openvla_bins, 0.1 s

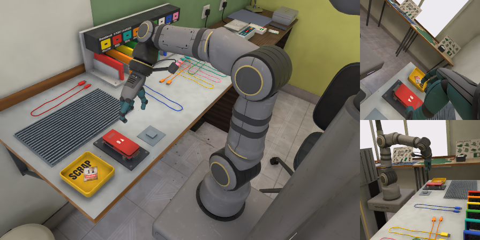R -128 -15 665, -4 77 64, -56 52 -65, 40, tips 13 3 98, 12 75 99, 5 36 62. Base. Camera 586, 11 -73 -67

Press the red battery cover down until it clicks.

done
